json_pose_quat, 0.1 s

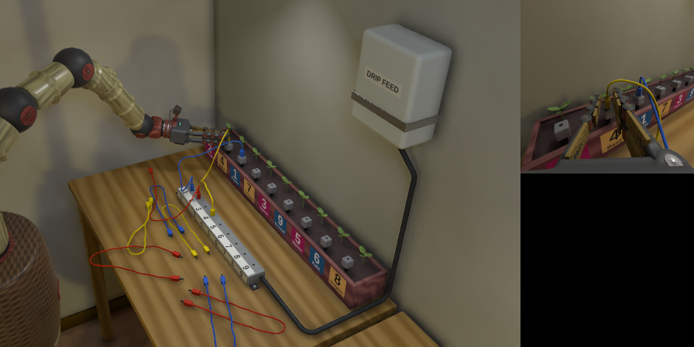R 783 435 151, 95 -27 -14, -27 -96 -1, 24. Base. Camera 344 -1210 1141, 28 78 -56, 95 -31 3
{"arm": {"position": [0.783, 0.435, 0.151], "rotation": [0.087, 0.748, -0.106, 0.649], "gripper": 0.024}, "base": [0.000, 0.000, 0.000]}

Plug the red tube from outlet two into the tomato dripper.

{"arm": {"position": [0.767, 0.439, 0.154]}}
